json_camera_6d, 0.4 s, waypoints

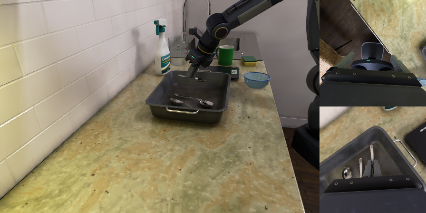R 124 -130 945, -33 63 71, 73 -30 61, 5. L 321 -29 342, 5 89 46, -46 -39 80, 110. Camera 1316, -5 -89 -46
{"right": {"position": [0.124, -0.130, 0.945], "rotation": [-0.598, -0.716, 0.360, 0.732, -0.305, 0.609], "gripper": 0.005}, "left": {"position": [0.321, -0.029, 0.342], "rotation": [-0.884, 0.252, -0.394, -0.465, -0.385, 0.797], "gripper": 0.110}}

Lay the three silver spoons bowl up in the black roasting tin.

{"right": {"position": [0.127, -0.082, 0.971], "rotation": [-0.598, -0.716, 0.359, 0.731, -0.305, 0.610], "gripper": 0.000}, "left": {"position": [0.321, -0.029, 0.342], "rotation": [-0.884, 0.251, -0.394, -0.465, -0.386, 0.797], "gripper": 0.110}}
